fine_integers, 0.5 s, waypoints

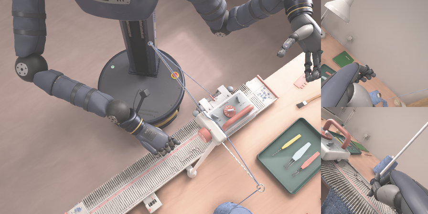R 484 233 816, 17 39 -91, 39 82 42, 0, tips 39 83 86, 21 54 126, 6 40 64, -10 37 58, -18 29 66. L 294 525 1137, 90 -43 -8, -42 -90 15, 80, tips 15 2 124, 21 -93 126, 4 -95 125, -12 -95 122, -28 -96 107. Camera 673 252 1721, -35 -7 -94, -16 99 -2
48394,23349,81607,6521,29115,6479,0,3902,8329,8625,2139,5430,12572,552,4010,6406,-1005,3740,5818,-1819,2907,6583,29419,52533,113673,20286,-3056,18184,8042,1525,155,12434,2102,-9291,12559,405,-9483,12528,-1249,-9527,12157,-2821,-9613,10657

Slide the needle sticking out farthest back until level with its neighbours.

49309,24374,79728,6528,29102,6483,0,3741,8326,8630,2141,5411,12565,554,4012,6396,-1021,3730,5828,-1868,3283,6003,29742,53920,106759,23430,-5958,16275,5237,1518,-1349,12437,2099,-7939,12557,406,-8010,12531,-1248,-8046,12161,-2712,-8182,10911
